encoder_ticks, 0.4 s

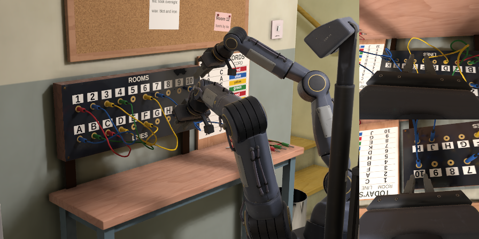R joints -23 29 20 44 -52 76 27, 615 -105 336, 76 -1 -65, 1 100 0, 22. L joints -54 -3 -25 101 -37 44 25, 484 126 201, 74 -19 -65, 25 97 0, 26. Torso joints 255. Base. Camera -695 1277 630, 70 -68 -24, -70 -72 0
1781,2377,2280,2547,1451,2911,2359,22,1428,2016,1769,3201,1626,2554,2329,26,255,0,0,2048

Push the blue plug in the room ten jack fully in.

1821,2375,2269,2636,1458,2822,2398,22,1428,2016,1769,3202,1626,2554,2329,26,255,0,0,2048
